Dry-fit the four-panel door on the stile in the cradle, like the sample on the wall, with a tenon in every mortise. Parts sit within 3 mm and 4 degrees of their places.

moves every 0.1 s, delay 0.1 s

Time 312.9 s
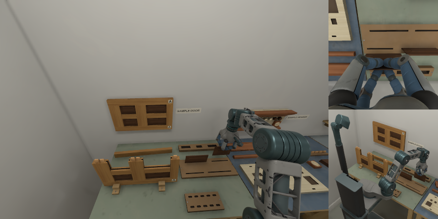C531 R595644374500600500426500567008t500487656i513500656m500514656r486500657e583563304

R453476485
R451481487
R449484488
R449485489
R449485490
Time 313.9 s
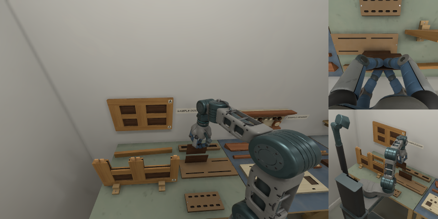C531 R541626361500600500426500567008t500487656i513500656m500514656r486500657e568555294

R449484490
R449485490
R449485489
R450485489e482504512
R450485490e478505513
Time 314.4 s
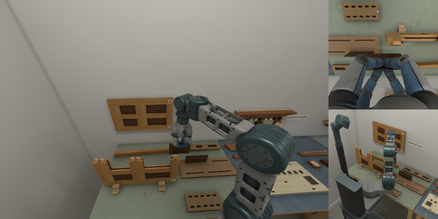C531 R517618356500600500426500567008t500487656i513500656m500514656r486500657e559556299

R450485490e474503514
R450485490e470498512
R454487491e469494509
R457487491e469494505
R455487490e468498505
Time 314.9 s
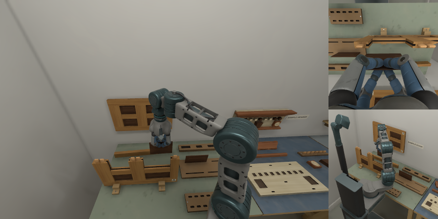C531 R491610351500600500426500567008t500487656i513500656m500514656r486500657e543555305

R453487489
R451485489
R449485489
R449485489
R450486489
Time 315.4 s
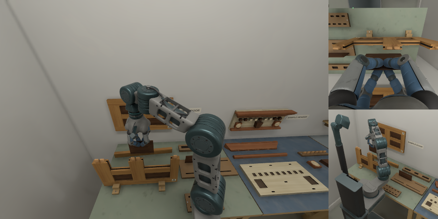C531 R465602345500600500426500567008t500487656i513500656m500514656r486500657e522557310

R450486489
R449486489
R457498491
R474520494
R490531498
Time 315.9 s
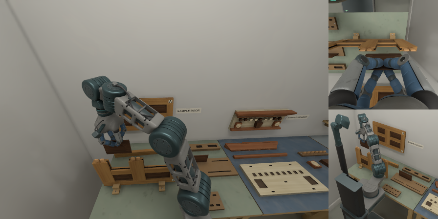C531 R440599340500600500426501567008t500487656i513500656m500514656r486500657e501561312

R498528500
R500518500
R501508500
hold
hold
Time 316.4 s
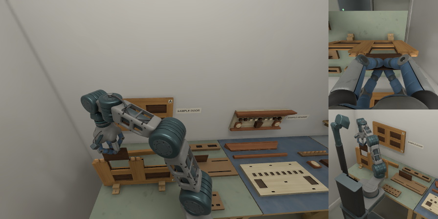C531 R438609340500600500426500567008t500487656i513500656m500514656r486500657e502561312

hold
R500502502
R500505504
R500505503500501500500
R500504501
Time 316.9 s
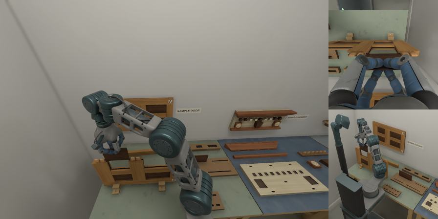C531 R438611341500600500426500567008t500487656i513500656m500514656r486500657e503561312

R501504499
R501503500
R500503500
hold
hold
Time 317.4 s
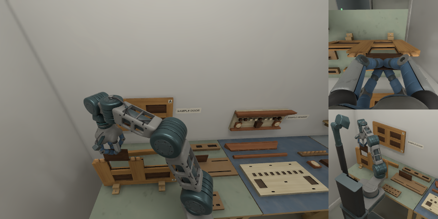C531 R438612341499600500426499568007t500488656i512500656m500514656r486500657e503561312

hold
R500497500
R500493500
R499494500
R500497500
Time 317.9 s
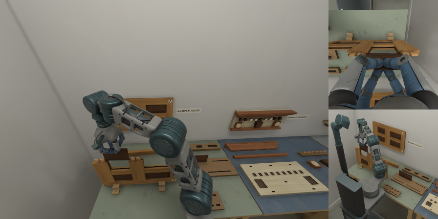C531 R438610341500600500426500568007t500488655i512500656m500514656r486500657e503561312

hold
hold
R502499499
R503499499500499500500
R503502500
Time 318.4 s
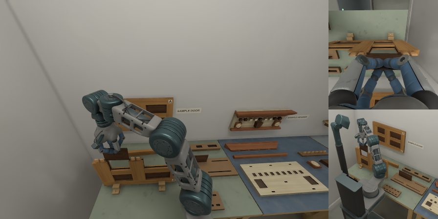C531 R439609340500600500426500567007t500488655i512500656m500514656r486500657e503561312

R501504500
R501503500
R502501500
hold
R501501500
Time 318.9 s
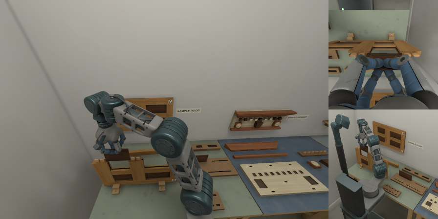C531 R439611341500600500426500567007t500488655i512500656m500514656r486500657e504561312

R500503500
R500505500
hold
hold
hold
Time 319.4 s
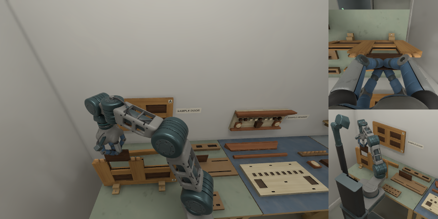C531 R439612340500600500426500567007t500488655i512500656m500514656r486500657e504561312

R499509499500500498500
R497519499501500497500e496510511
R497530500
R500537502
R502533500
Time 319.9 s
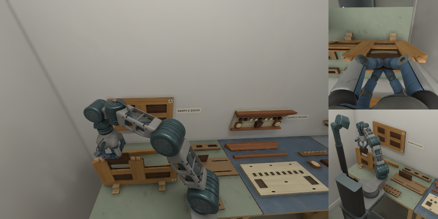C531 R438623340503600501426502567007t500488655i512500656m500514656r486500657e503569318

R501524499
R500516499
R500512500
R500507500
hold
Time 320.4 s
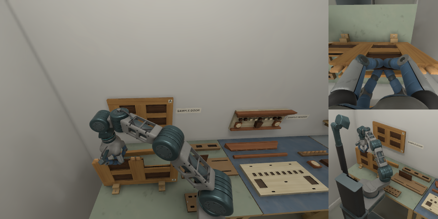C531 R438631340503600501426501567007t500488655i512500656m500514656r486500657e503576320

hold
hold
R500502500t500534472i453500452m500452451r549500450
R500500500t500523482i464500468m500463467r538500467
Rt500499496i494500492m500492491r508500491
Rt500481501i518500501m500516500r483500500
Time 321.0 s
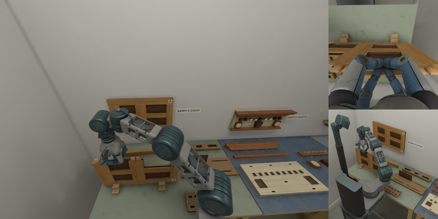C531 R438631340503600501426502567008t500488654i513500655m500514656r486500656e503576320

Rt500477503i523500503m500521502r479500502
R500498500t500477504i524500504m500523503r476500503
R500491500500500501500t500491502i512500502m500512502r488500502
R501481500500500502500t500499501i503500501m500503501r497500501
R501472500t500503500i498500500r502500500
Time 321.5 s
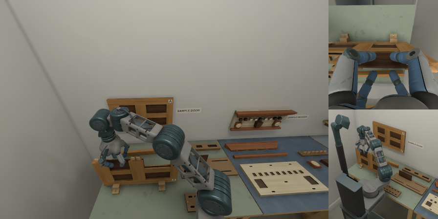C531 R438626340501600500426500567051t500465658i535500658m500535657r465500658e504572319

R500466501499500501500m500498500
R505466503
R518468506e507474472
R533477513e517484478
R543492517e527491490
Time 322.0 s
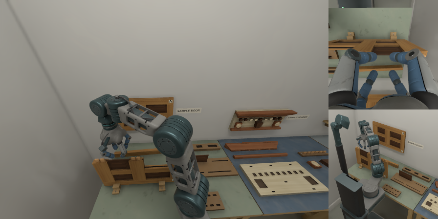C531 R448612344500600500426500567049t500466658i534500658m500534657r466500657e508556308

R547506521
R549511522
R549510520
R548510520
R548511520
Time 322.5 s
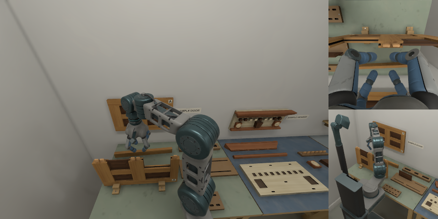C531 R472617354500600500426500567049t500466658i534500658m500534657r466500657e526554307

R548512520
R548511520
R548511520
R548511520
R548511520
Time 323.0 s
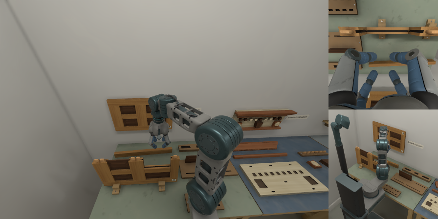C531 R498624365500600500426500567049t500466658i534500658m500534657r466500657e538554306

R548512519
R548514515
R548516511
R549517508
R550518506
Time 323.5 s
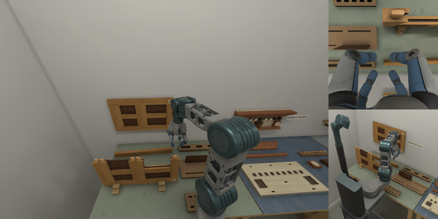C531 R524632372500600500426500567049t500466658i534500658m500534657r466500657e548554305

R550519505
R549519504
R549519504
R546522504
R542528504
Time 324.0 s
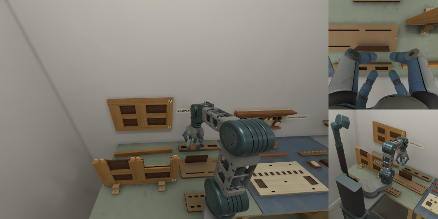C531 R550643374500600500426500567049t500466658i534500658m500534657r466500657e556555307

R531535504
R515542502
R504540500
R500530500
R499518500501500500500
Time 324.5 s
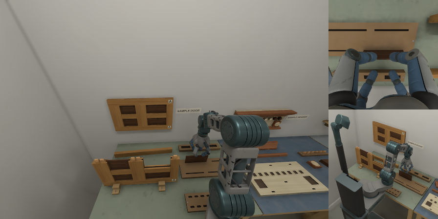C531 R559662375500600500426500567049t500466658i534500658m500534657r466500657e559557316

R499508499
hold
hold
hold
R500506501t500505500i495500500m500495500r505500500
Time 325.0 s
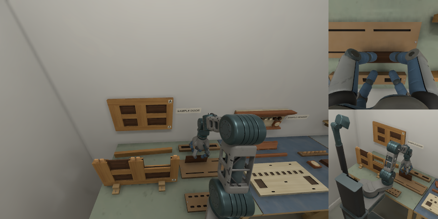C531 R559664375500600500426500567049t500466658i534500658m500534657r466500657e559557316

R500512501
R500515501t500505500i495500500m500495500
R500514500t500505500i495500500m500495500r505500500
R500511499t500505500i495500500m500495500r505500500
R500508500t500505500i495500500m500495500
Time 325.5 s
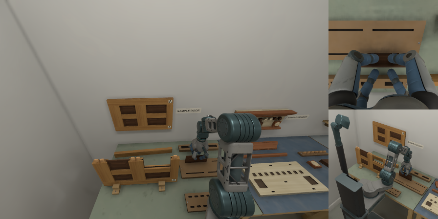C531 R559671375500600500426500567034t500474658i527500658m500527657r473500657e559559321

R500504500t500505500i495500500m500495500r505500500
Rt500505500i495500500m500495500r505500500
Rt500505500i495500500m500495500r505500500
Rt500505500i495500500m500495500r505500500
Rt500505500i495500500m500495500r505500500
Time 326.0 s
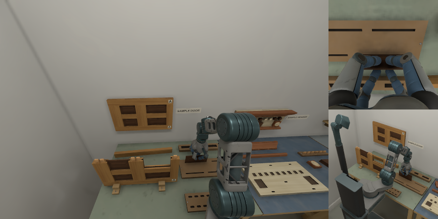C531 R559672375500600500426500567019t500482658i520500658m500520657r480500657e559559321

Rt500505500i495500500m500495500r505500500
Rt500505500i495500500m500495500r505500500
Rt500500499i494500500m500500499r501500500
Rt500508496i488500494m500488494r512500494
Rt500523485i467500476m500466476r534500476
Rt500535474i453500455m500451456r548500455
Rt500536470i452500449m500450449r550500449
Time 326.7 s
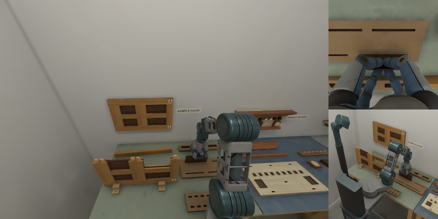C531 R559672375500600500426500567008t500488656i513500657m500515657r485500657e559559321

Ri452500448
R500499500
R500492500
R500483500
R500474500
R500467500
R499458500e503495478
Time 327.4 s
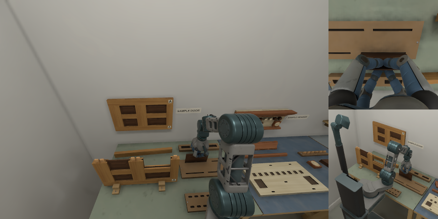C531 R559662375500600500426500567008t500488656i512500657m500515657r485500657e559557315

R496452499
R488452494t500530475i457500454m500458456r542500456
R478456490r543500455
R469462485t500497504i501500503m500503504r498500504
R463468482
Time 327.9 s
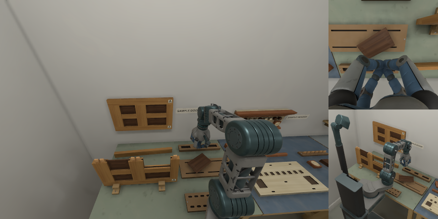C531 R552639372500600501426500567000t500492654i509500654m500508654r491500654e557554301

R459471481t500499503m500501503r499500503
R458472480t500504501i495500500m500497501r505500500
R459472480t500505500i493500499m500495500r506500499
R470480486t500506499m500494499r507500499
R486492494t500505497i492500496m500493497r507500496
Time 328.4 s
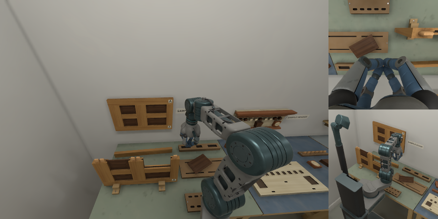C531 R531624362500600501426500567003t500489659i511500660m500512659r488500659e554554293

Rt500507497i490500495m500491496r509500496
Rr509500495
R502503500500499500500t500501500i496500499m500497499r503500499
R507510502500497500500t500470507i528500507m500529507r472500507
R515520504500495500500t500439506i567500504m500567504r433500504
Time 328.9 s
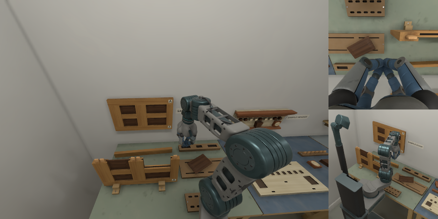C531 R530624362500600500425500566004t500489660i512500660m500511659r488500660e554554294

R522530506500492500500t500425498i579500496m500579497r421500497
R527537508500490500500t500444491
R530541509500489500500i531500491
R531543509500488500500
R531543508501488500500t500497499
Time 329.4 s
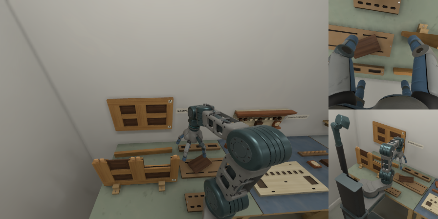C531 R543642365500600500415500553161t500408658i591500658m500591659r409500659e557554300

R531542508501489500500
R531542509501489500500
R531542509500489500500
R530541509500489499500
R524536507501491499500
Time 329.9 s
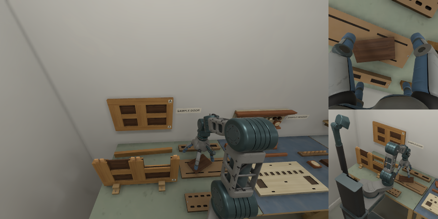C531 R560665370499600499406500533161t500407657i593500658m500593658r407500658e562557315

R513529504501495500500
R506519501501498500500
R502508501
hold
R499500500
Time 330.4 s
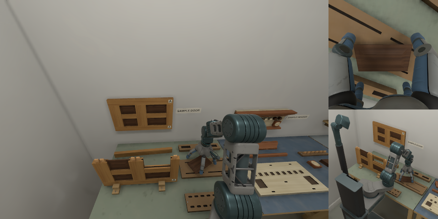C531 R565676371500600500404500526161t500407657i593500658m500593658r407500658e564560321

hold
R500500500
hold
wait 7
R500508500t500505500i495500500m500495500r505500500
R499515500
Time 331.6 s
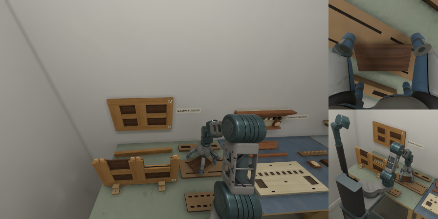C531 R565676372500600500404500526161t500407657i593500658m500593658r407500658e564560321

R499518501500500499500t500505500
R500517500t500504500i496500500m500496500r504500500
R500515500t500504501i494500502m500494502r505500502
R500512500t500516503i476500504m500476504r524500504
Rt500505501i493500502m500493502r507500502
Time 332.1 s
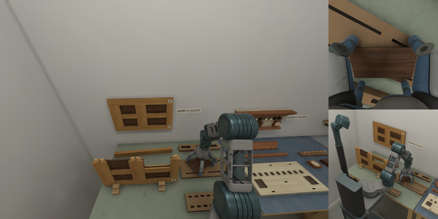C531 R565685372501600500404501526151t500415658i585500659m500585659r415500659e563563328

Rt500513502i479500503m500478503r520500503
R501504500t500504500i492500501m500490501r505500500
Rt500497499i503500499m500502499r494500498
Rt500495499i506500498m500506498r490500497
Rt500500499i500500499m500499500r499500500
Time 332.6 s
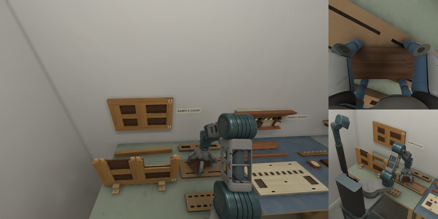C531 R565685372499600500404500526136t500422659i576500660m500577660r424500660e564564328

Rt500508501i488500501m500487501r512500501
Rt500512501i482500502m500481502r518500502
Rt500512501i482500501m500481501r516500500
Rt500511501i483500501m500482501r514500500
Rm500483501
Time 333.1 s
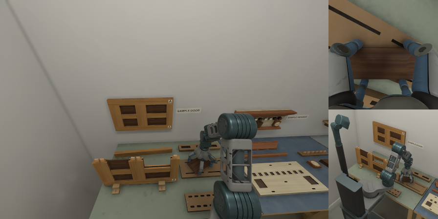C531 R565685372500600500404500526131t500425659i574500659m500575659r428500660e564564328

Ri485500501
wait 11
R501501501
R501499501
R501496500
R500494500
R500492500i485499501m499485501r515499501
R500492500
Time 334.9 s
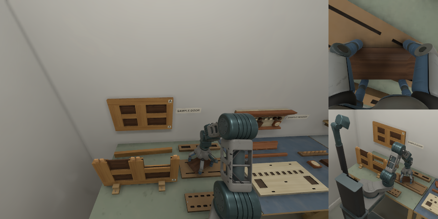C531 R565684372500600500404500527130t500425659i574500659m500574659r428500660e563562326

R500492500
R500493500
Ri485499501m499485501r515499501
Ri485499501m499485501r515499501
Ri485499501m499485501r515499501
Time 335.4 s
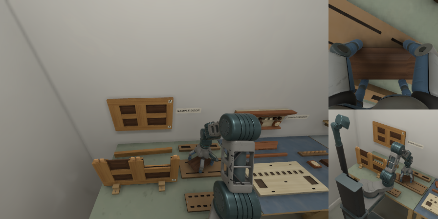C531 R565681372501600500404501526130t500425659i574500659m500574659r428500660e563561324

Ri485499501m499485501r515499501
R500498499i485499501m499485501r515498501
R498494492500502500500i485498501m499485501r515498501
R495489484500504500500i485498501m499485501r515498501
R492487476500507500500i485498501m499485501r515498501
R490488470500509500500i486498501m499485501r515498501
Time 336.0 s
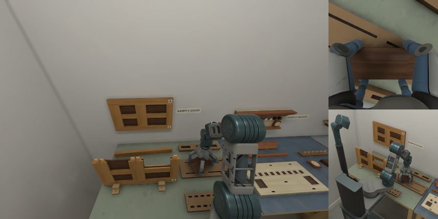C531 R563677365501600500405501532130t500425659i574500659m500574659r428500660e562558317

R488494464500510500500i486498501m499485501r515498501
R486499460500510500500i485498501m499485501r515498501e503493469
R486502459499510500500i485498501m499485501r515498501e509496470
R487502459499510501500i486498501m498485501r515498501e513498471
R485502459500510501500i486498501m498485501r515498501e516499471
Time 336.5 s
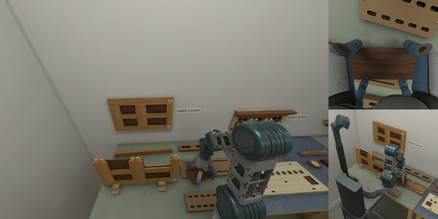C531 R556676345501600501413500550130t500425659i574500659m500574659r428500660e565555300

R484502458500511500500i486498501m498485501r515498501e515500471
R481502459499511501500i486498501m498485501r515498501e509501475
R475503463499511501500i486498501m498485501r515498501
R468503469499508501500i486498501m498485501r515498501
R463502474499504500500i486498501m498485501r515497501
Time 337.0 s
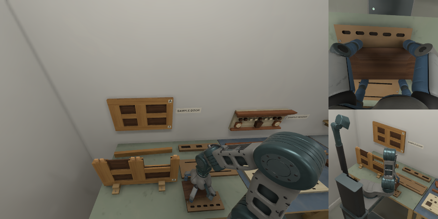C531 R543678325501600501424500565130t500425659i574500659m500574659r428500660e568555289

R459502481i486497501m498485501r515497501
R456502488i486497501m498485501r515497501
R455502491500500501500i486497501m498485501r515497501
R455502492i486497501m498485501r515497501e474505509
R455502491i486497501m498485501r515497501
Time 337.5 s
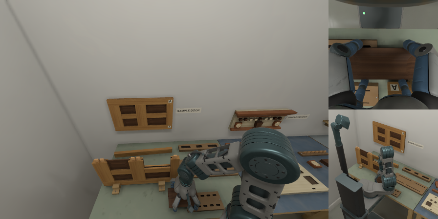C531 R520679317501600501425500566130t500425659i574500659m500574659r428500660e557556293

R455501491i486497501m498485501r515497501
R454502492i486497501m498485501r515497501
R455502492i486497501m498485501r515497501
R456502490i486497501m498485501r515497501
R456502490i486497501m498485501r515497501
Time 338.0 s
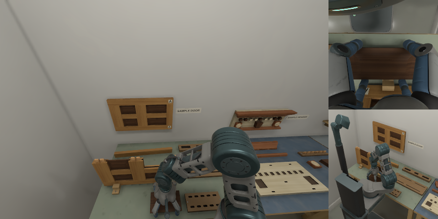C531 R496680313501600500425501566130t500425659i574500659m500574659r428500660e540560298

R456503488i486497501m498485501r516497501
R457503487i486497501m498485501r516497501
R457504486i486497501m498485501r516497501
R458504485i486497501m498485501r516497501
R458504484i486497501m498485501r516497501
